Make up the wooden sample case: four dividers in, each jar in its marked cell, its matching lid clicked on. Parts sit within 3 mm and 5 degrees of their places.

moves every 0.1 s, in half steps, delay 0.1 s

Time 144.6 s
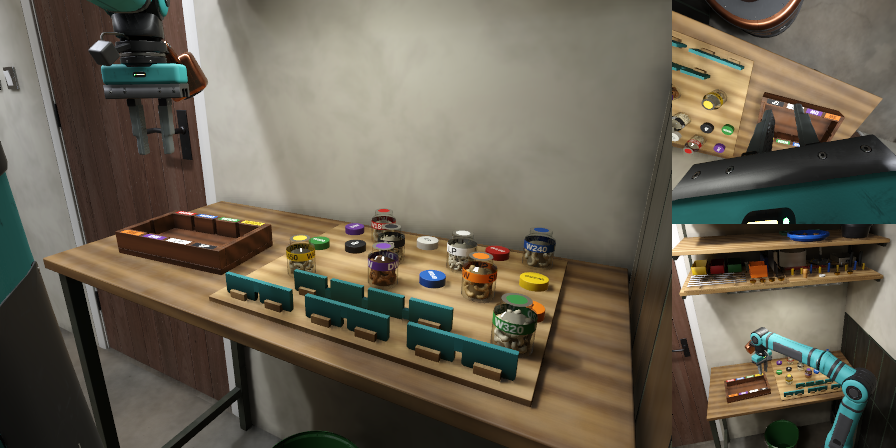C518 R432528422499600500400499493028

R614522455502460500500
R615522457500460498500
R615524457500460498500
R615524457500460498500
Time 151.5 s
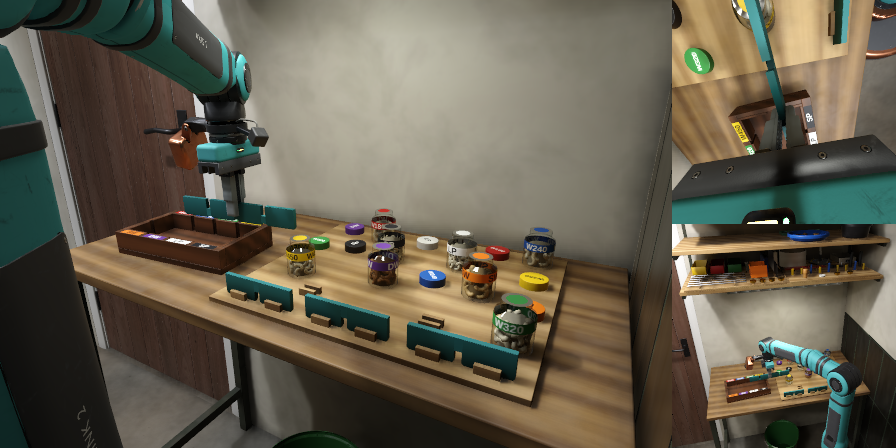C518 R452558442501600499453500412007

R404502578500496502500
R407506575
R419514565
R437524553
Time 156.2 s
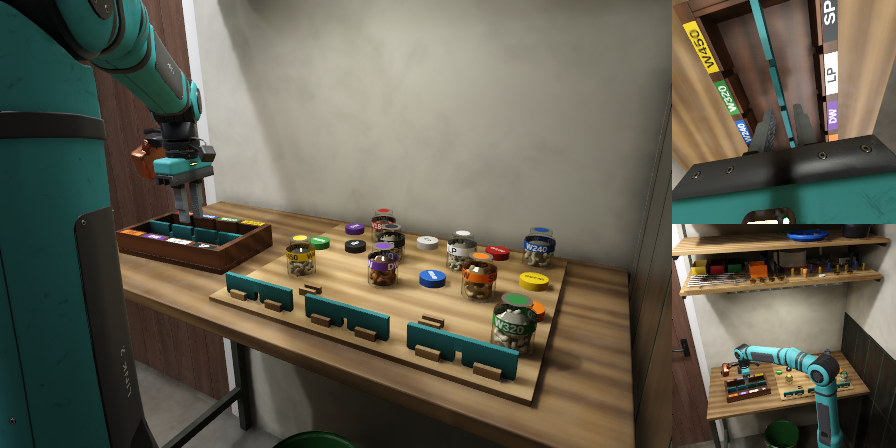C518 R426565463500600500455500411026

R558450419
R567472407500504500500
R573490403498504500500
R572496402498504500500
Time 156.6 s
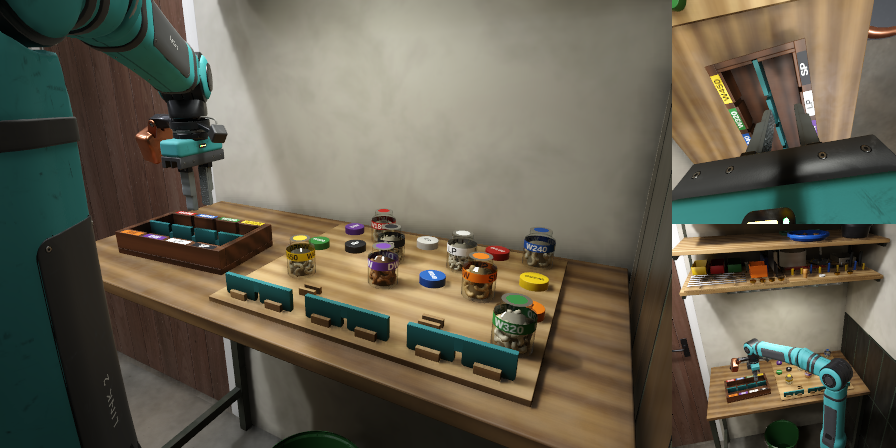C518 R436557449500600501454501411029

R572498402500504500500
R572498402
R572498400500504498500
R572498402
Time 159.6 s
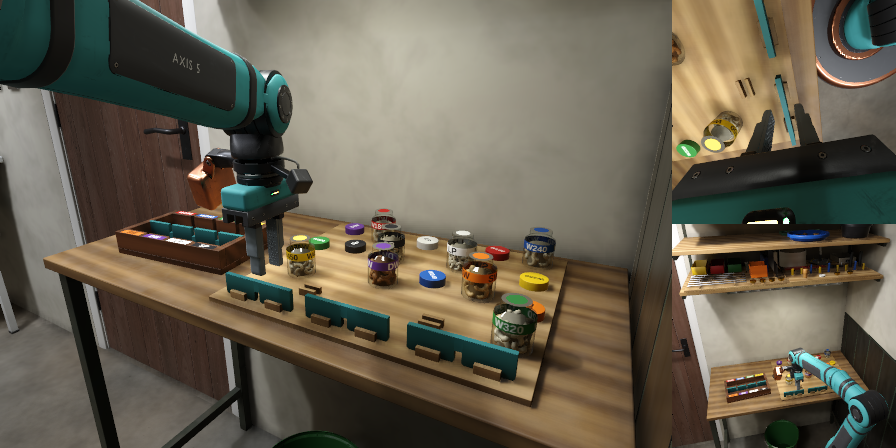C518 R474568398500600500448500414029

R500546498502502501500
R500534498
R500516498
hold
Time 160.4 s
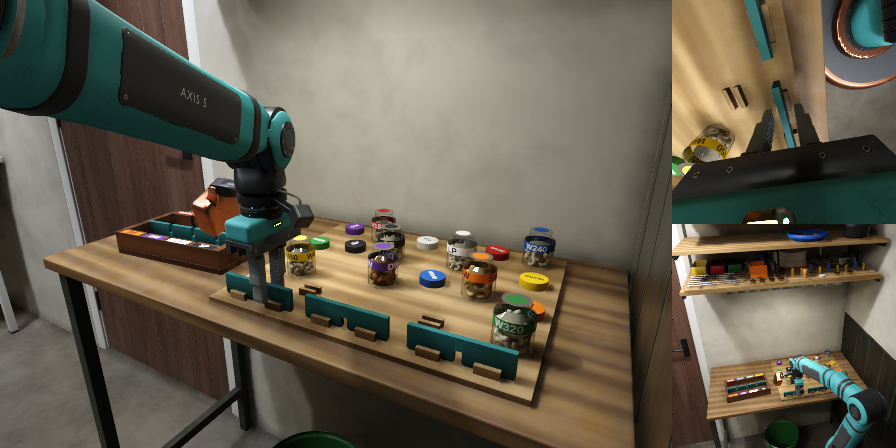C518 R474578398500600501447500415021

hold
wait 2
R500478498
R498456499
R495426503
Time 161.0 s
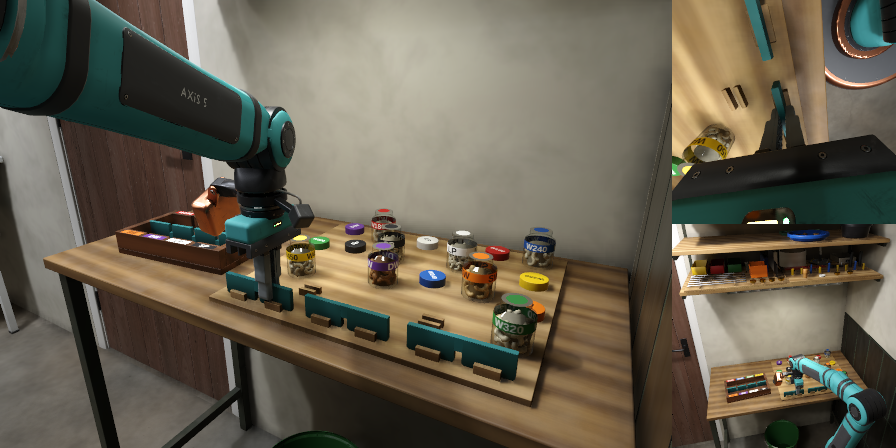C518 R474577398499600500447500415007

R488412511500504500500
R472418528500516500500
R455438544500530500500
R442462558500538500500
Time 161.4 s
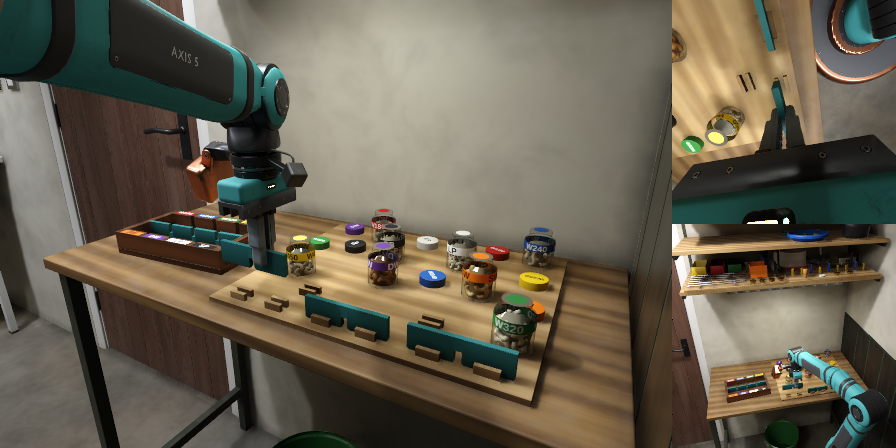C518 R472563400500600501444500417007

R437478563500540500500
R434490566500542500500
R432496566500542502500
R432498566500542502500
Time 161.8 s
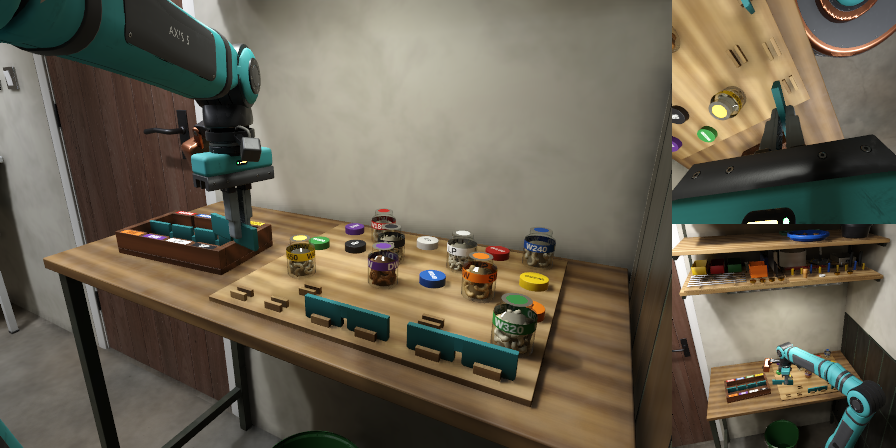C518 R461558412501600500425500434007

R434498566502542501500
R434498568502542500500
R434500566502540500500
R434500566500540502500
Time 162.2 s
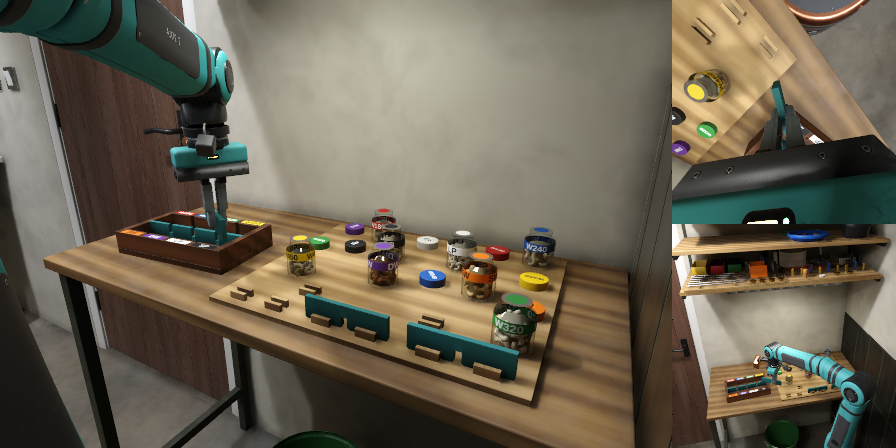C518 R449558424501600500410501457007

R434498566500542502500
R434498568500542502500
R434498568502542500500
R434498566502542500500
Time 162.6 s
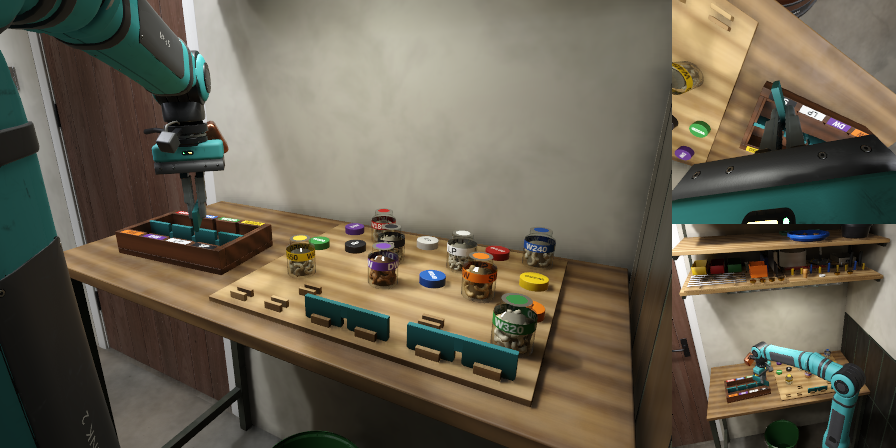C518 R437558437500600500402500482007

R434498564500540500500
R435498564500540502500
R438498565500540502500
R438502565500540502500
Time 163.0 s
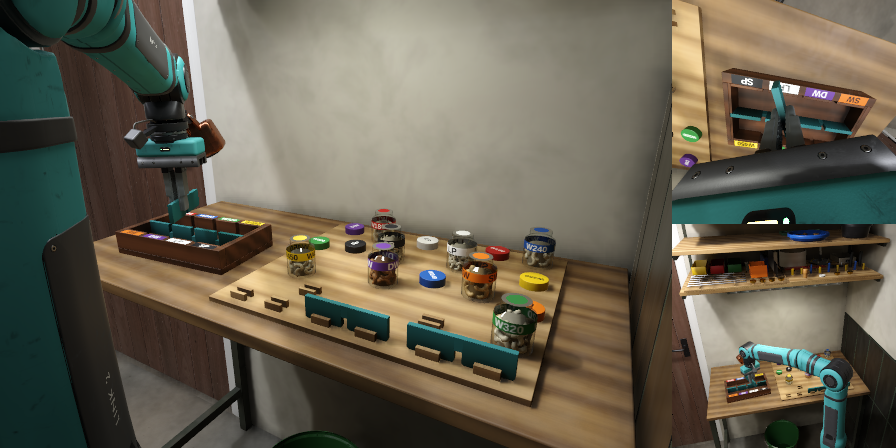C518 R424558450501600500400501509007

R437508563500540500500
R442520558500538500500
R452530547502534500500
R470532530502524501500
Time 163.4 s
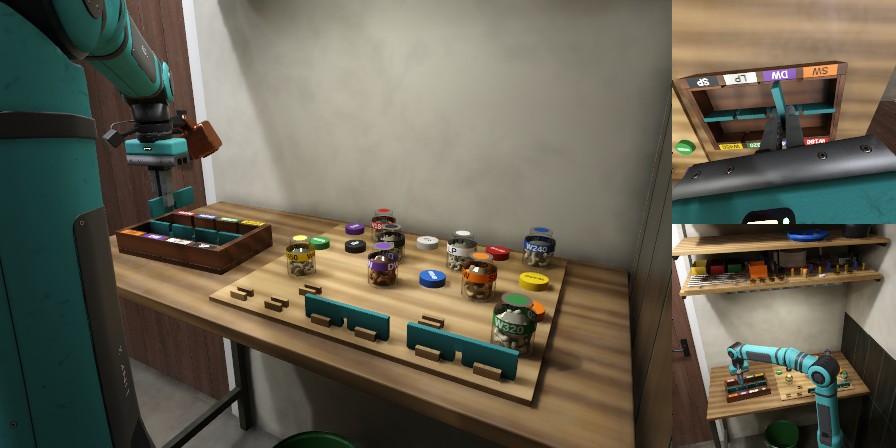C518 R413560462501600499406501535007

R484526512
R497514503
R500504498500500500500
hold
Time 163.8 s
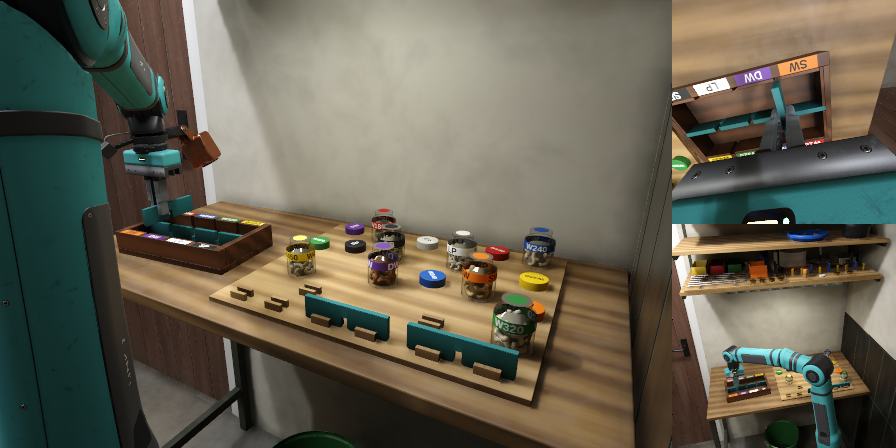C518 R408565466500600500410500545007

hold
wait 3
R503496497
hold
hold
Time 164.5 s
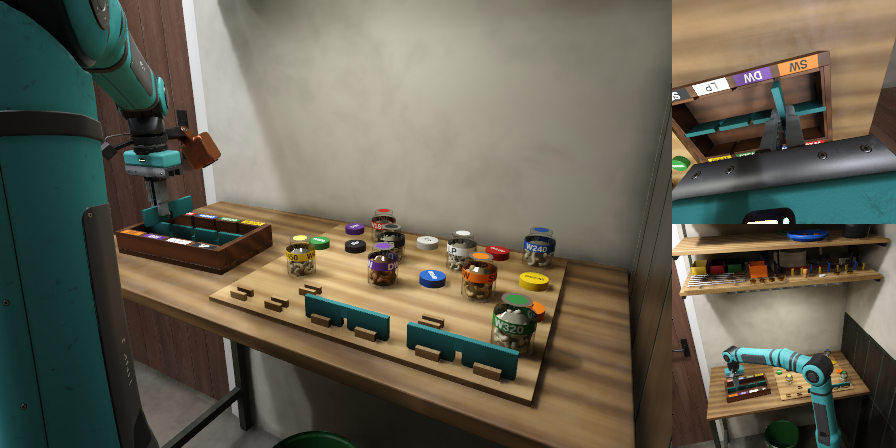C518 R409565466500600500410500544007

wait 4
R500504498
R499512496
R499518496
R501518498
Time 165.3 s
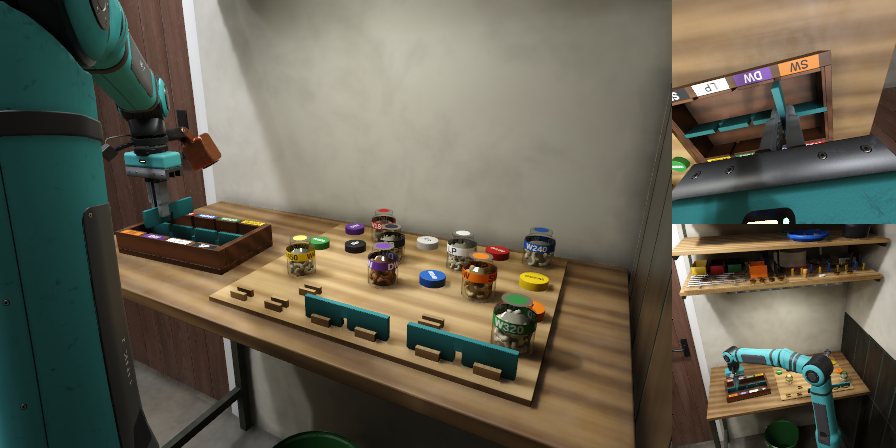C518 R409566466500600500410500544007

R500518498
R500522498
R499530496
R500536498
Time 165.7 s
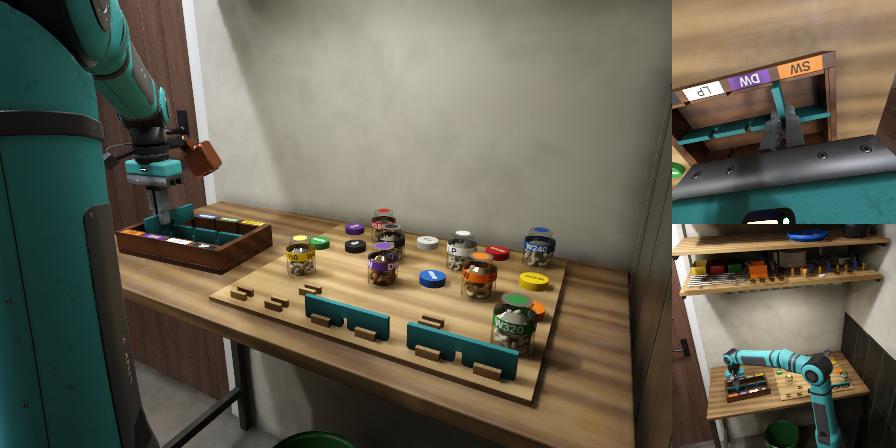C518 R408571466500600500411500545007

R500532498
R501524498
R501512498
hold
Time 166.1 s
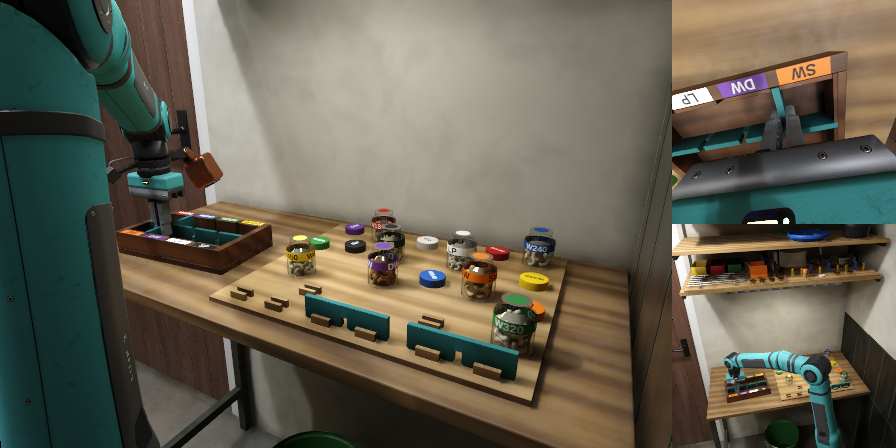C518 R408577466500600500411500545007

hold
R501500498500500500519
hold
hold
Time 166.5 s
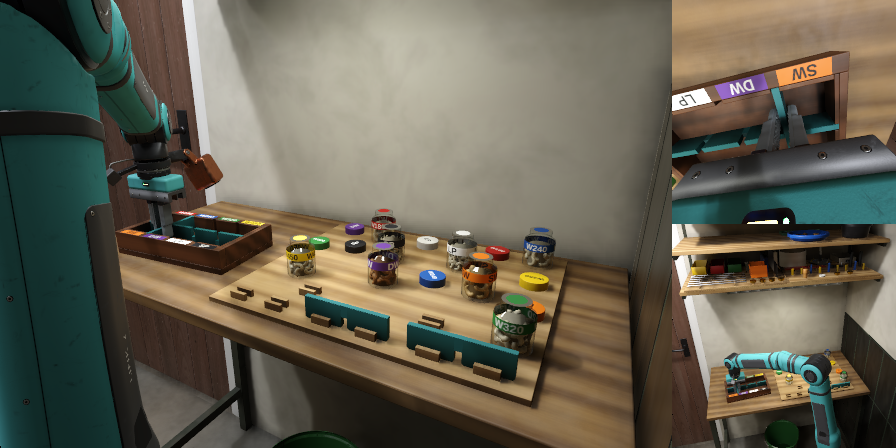C518 R408578466500600500410500545023

hold
R500486498
R500470498
R503442495
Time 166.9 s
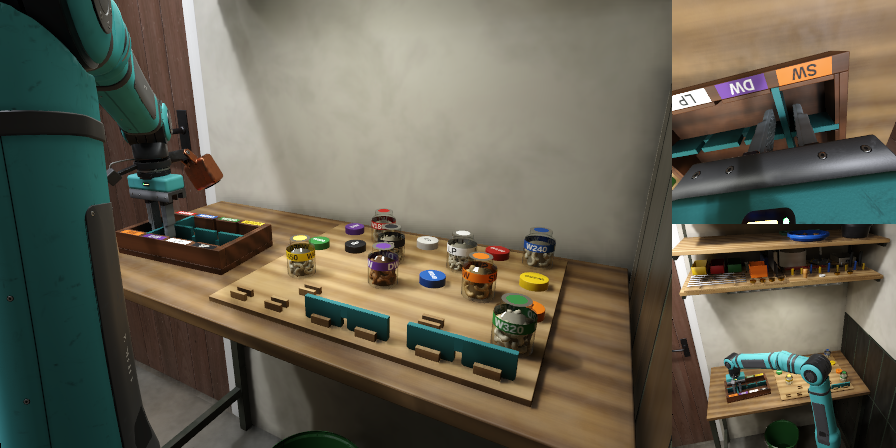C518 R408577466500600500410500545026

R506414492
R523406478500492500500
R547418457500480500500
R570444435500468500503
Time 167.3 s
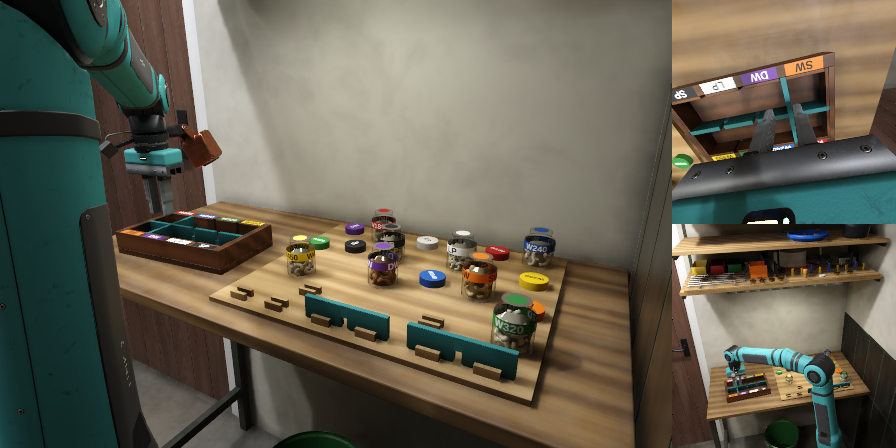C518 R411562464500600500409500542026

R585468421500462500500
R590486416498460500500
R592496415500460500500
R592498415500462500500
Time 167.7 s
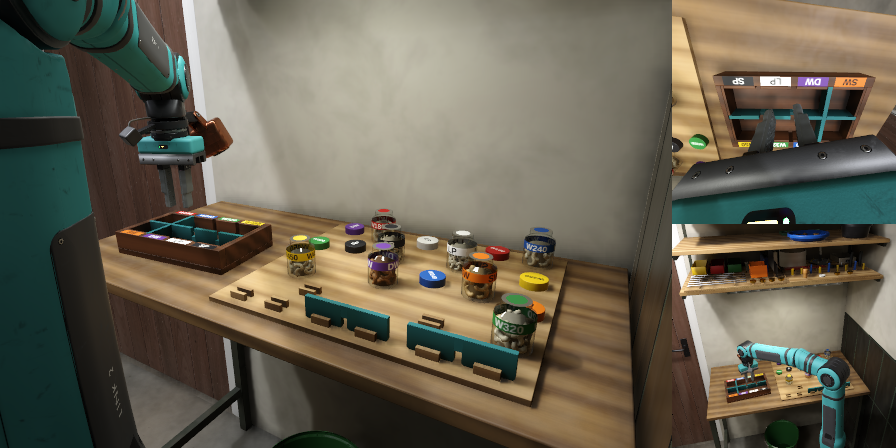C518 R426557450500600500402500519026

R592498415500462500500
R592496415500462498500
R593496417500460498500
R592496415500460498500
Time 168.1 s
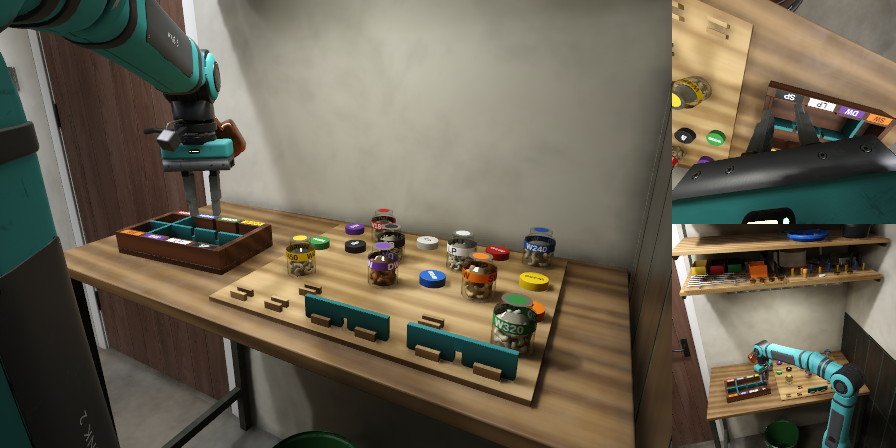C518 R444557435500600500400500494029

R592498415500462500500
R592498415500462500500
R595498417500462498500
R593498417500460498500
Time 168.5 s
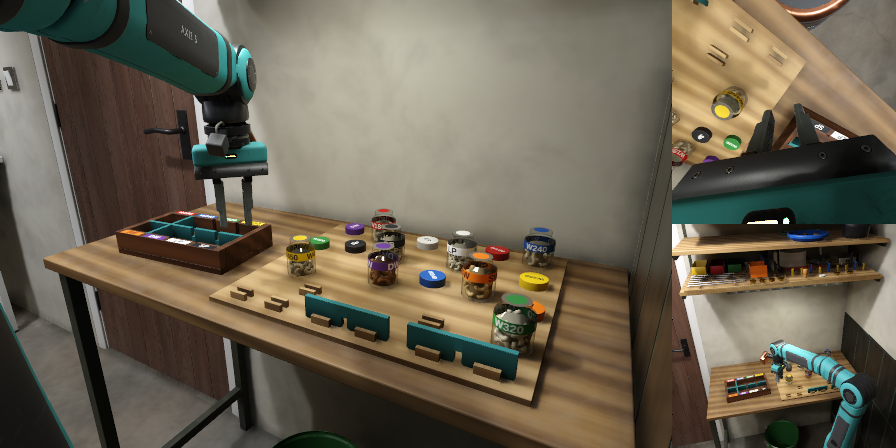C518 R461557419499600500405499469029

R592498415500460498500
R592498415500462498500
R592498415500462498500
R593496417500462498500
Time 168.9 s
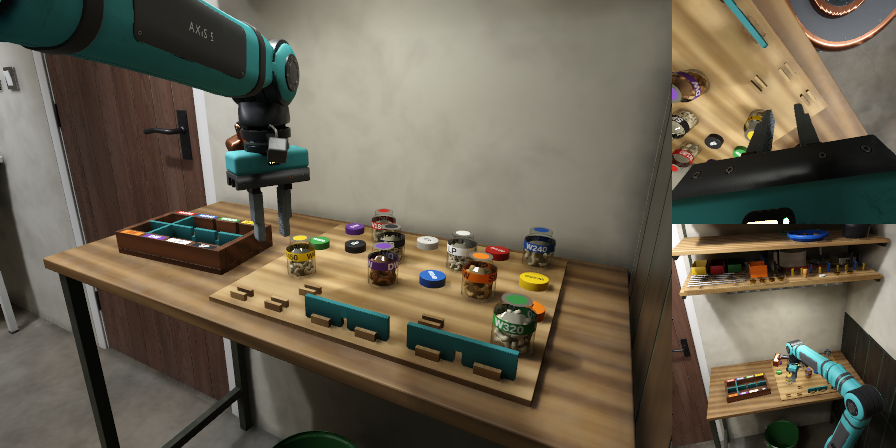C518 R478557404499600500416499446029

R593498417500462498500
R591500418500462498500
R591506418500462498500
R582516426497464497500
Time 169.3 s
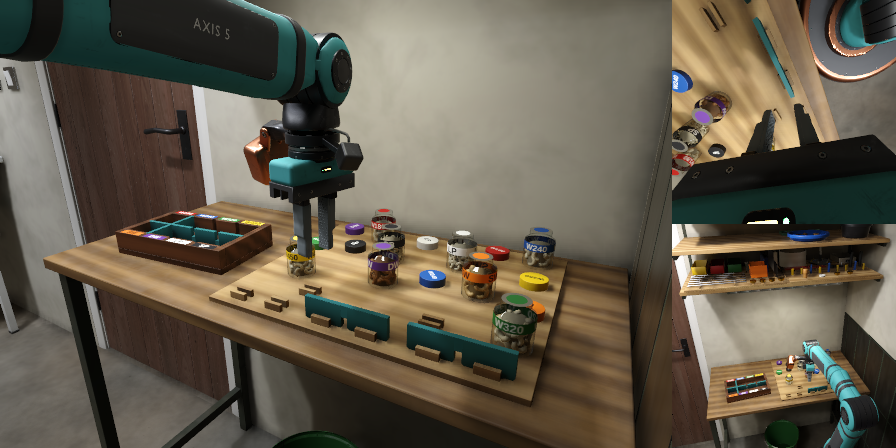C518 R495557389499600501432500426029

R569530437497470497500
R549536457497478497500
R527534477
R512524491
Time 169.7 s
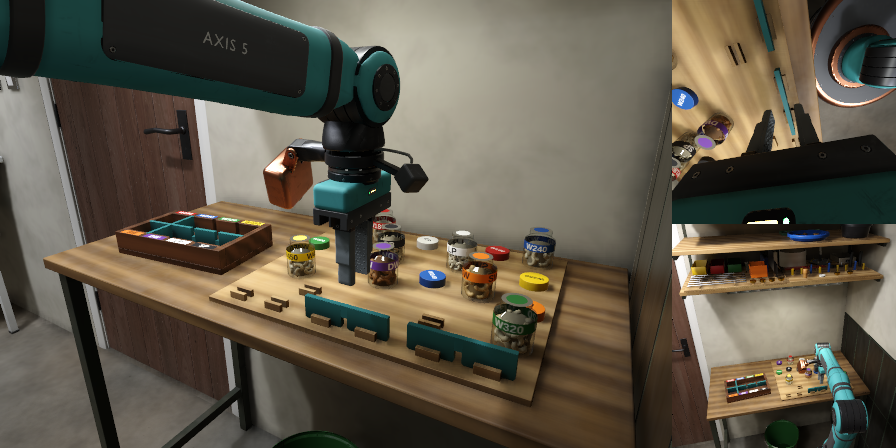C518 R507563378499600500447500415029

R503510497
R500502498500500500500
hold
R500498498
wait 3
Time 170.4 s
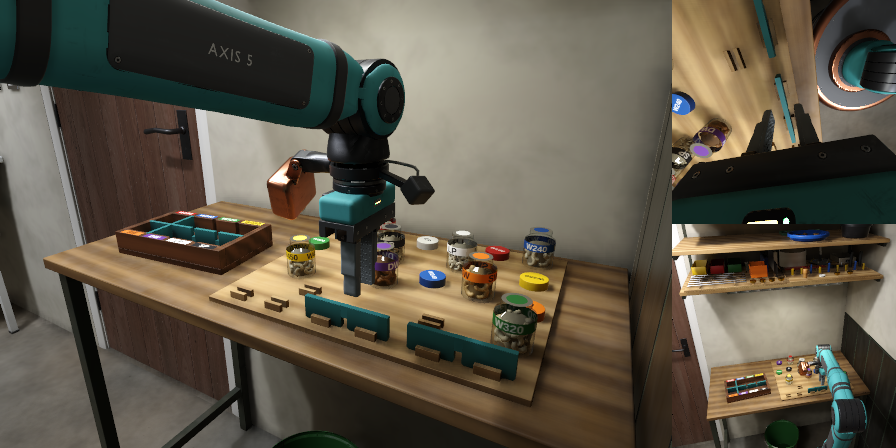C518 R508565378500600500448500415029

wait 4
R498500500
hold
hold
hold
R498514499
R497532497
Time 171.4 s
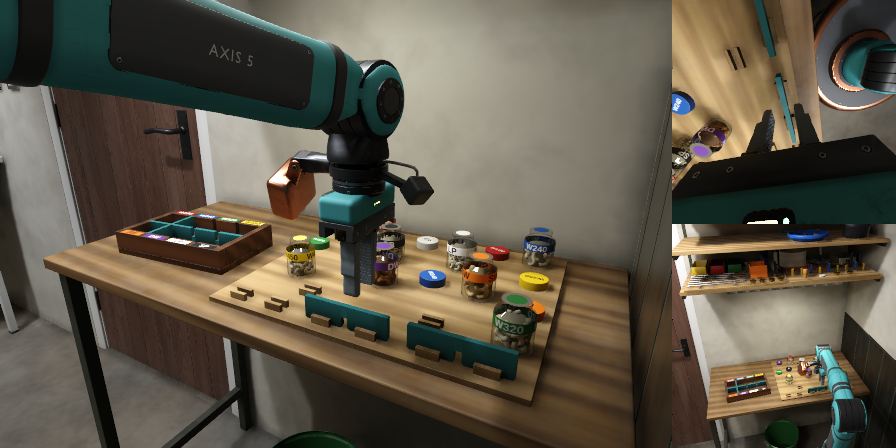C518 R507565378500600500448500415029

R497548497
R500552498
R500544498
R500532498
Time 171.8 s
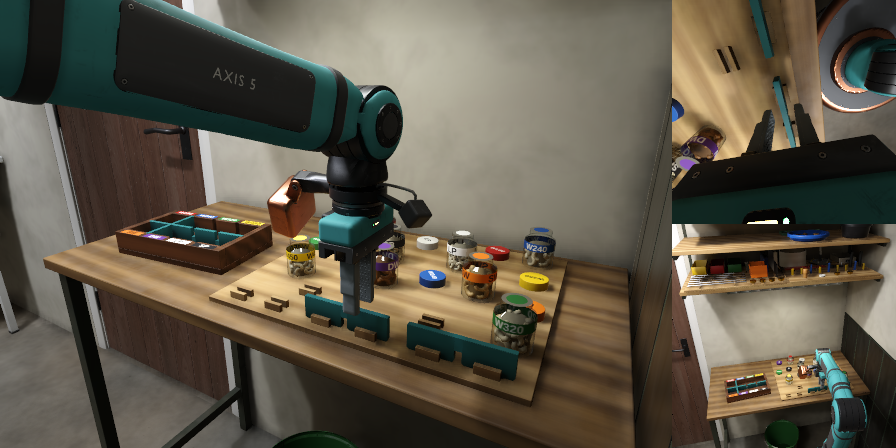C518 R507573378500600500448500415029

R500516498
hold
hold
R498498499500500500471
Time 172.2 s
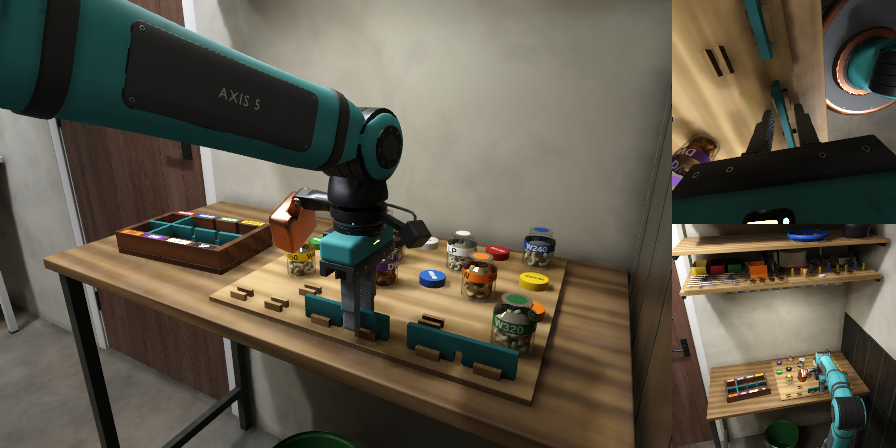C518 R507578378500600500448500415029

hold
hold
hold
hold
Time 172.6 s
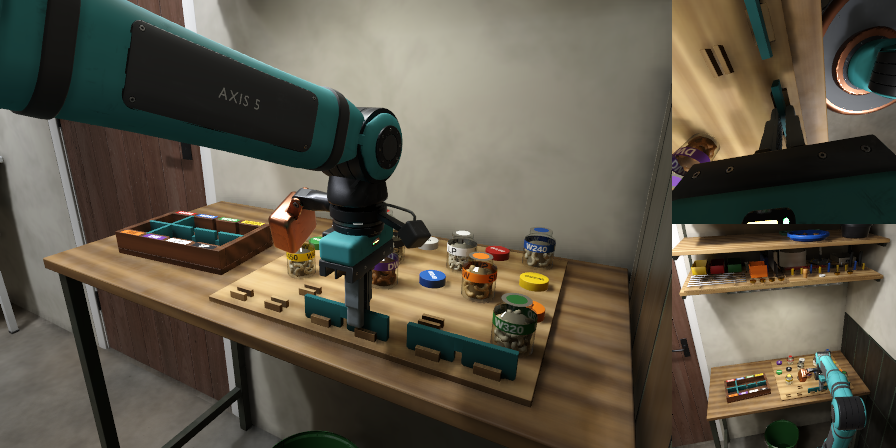C518 R507578378500600500448500415007

hold
R500478498
R500456500
R495426503
R486410512500504500500
R465414532500516500500
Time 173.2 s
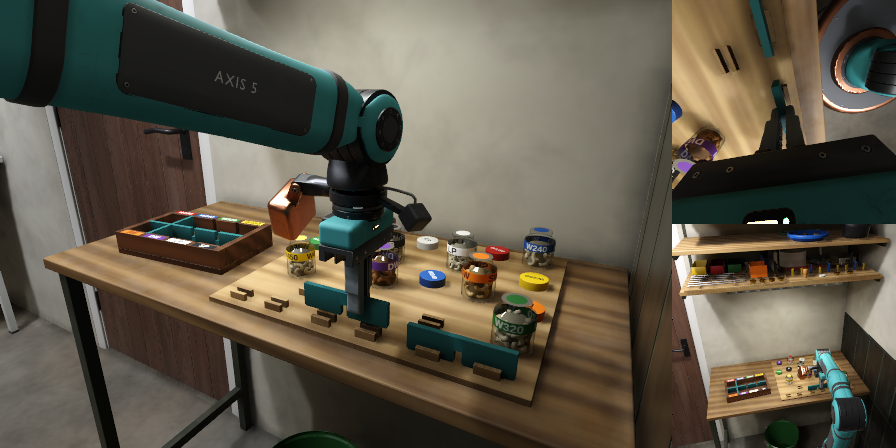C518 R507571378500600500448500415007

R441434554500530500500
R423462571500538500500
R417482579502542500500
R415494581502542501500
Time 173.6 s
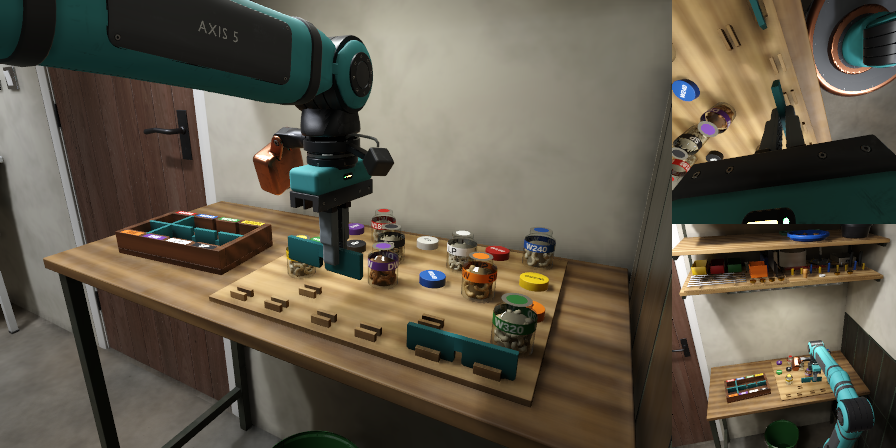C518 R498558387501600499435500424007

R413498581502542501500
R413498581500542502500
R411500582500542502500
R413500581502544501500
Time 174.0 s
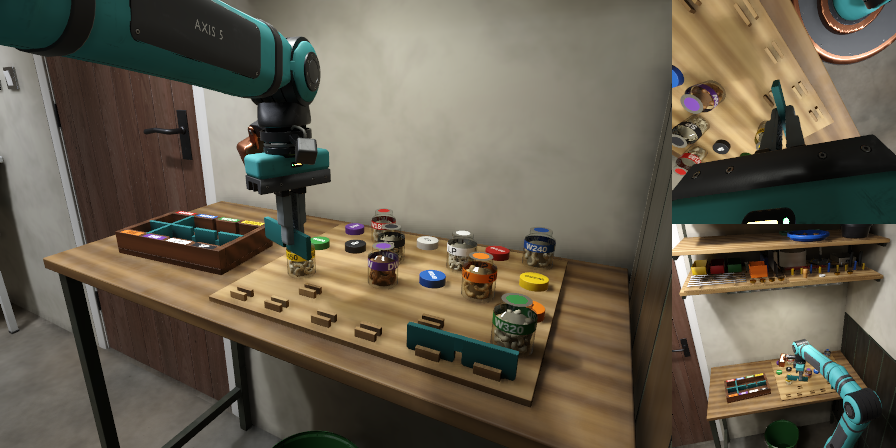C518 R482557402501600499417501445007

R413500581502544501500
R413500581502542501500
R413500581500542502500
R411500582500542502500
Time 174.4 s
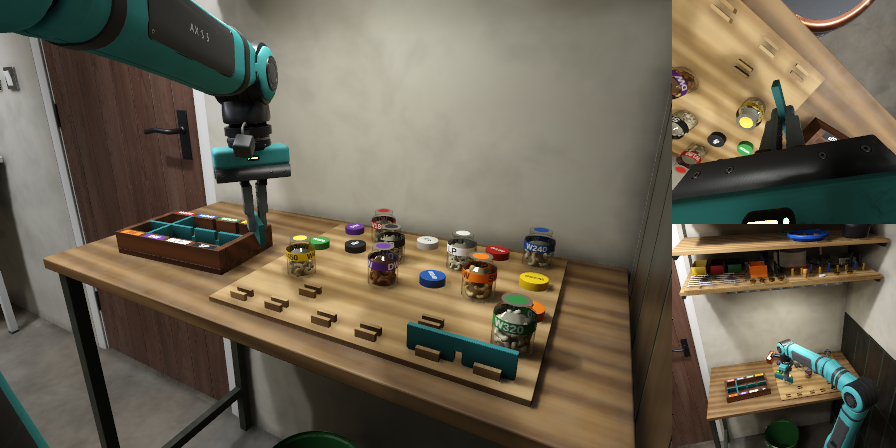C518 R466557417501600500405501470007

R413500581500544502500
R413500581500542502500
R413500581500542500500
R413500581502542500500
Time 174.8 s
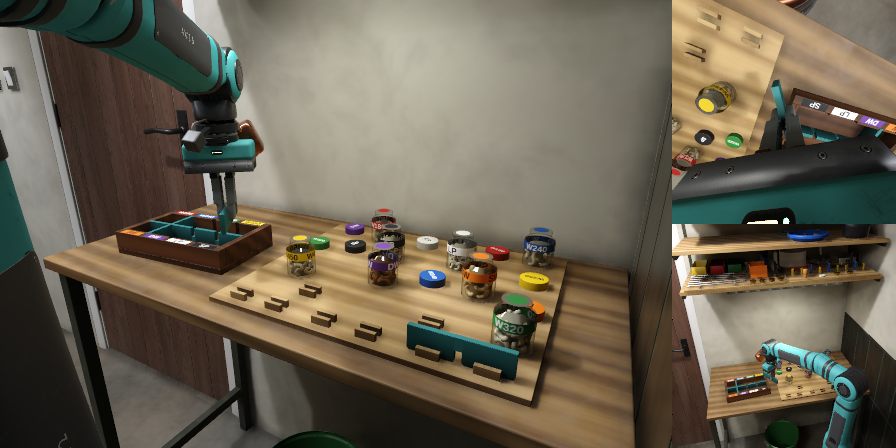C518 R451557433500600499400500497007

R415502579502542500500
R417504579502542501500
R418510578500540502500
R428520567500536502500
